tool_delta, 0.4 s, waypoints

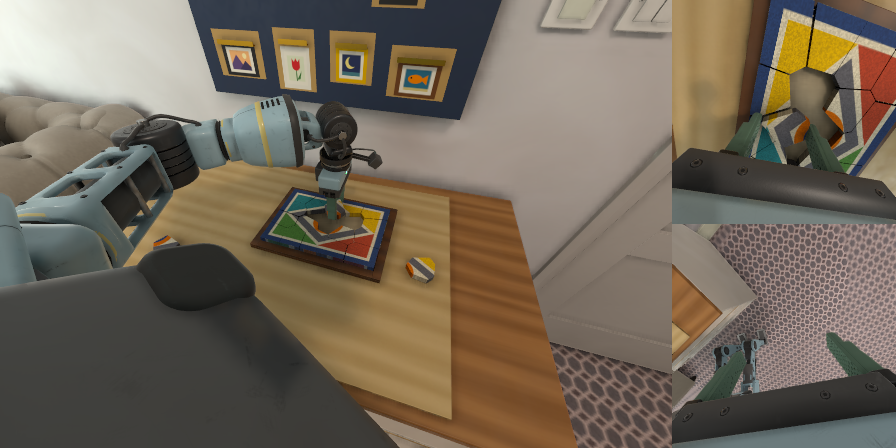R 489 144 -210, 0 100 0, 73 0 -68, 110. L 1 429 485, 0 100 1, -28 1 -96, 59. Base. Head 43 46. Camera 477, 0 71 70, 100 0 0

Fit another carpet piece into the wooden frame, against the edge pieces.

R500500500 L498493503500500500498 B500500500
